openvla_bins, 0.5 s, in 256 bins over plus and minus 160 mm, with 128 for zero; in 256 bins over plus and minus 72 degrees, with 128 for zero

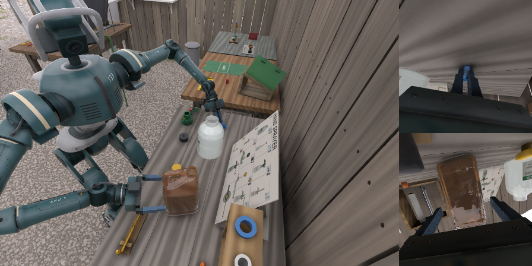R -132 212 714, 98 4 22, -14 -67 73, 110. L 115 -67 1154, 32 93 16, 82 -36 45, 11. Base. Camera 746, 3 -74 -68

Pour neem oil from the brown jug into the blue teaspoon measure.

168 134 141 128 128 128 255 128 128 128 128 128 128 0 128 128 128
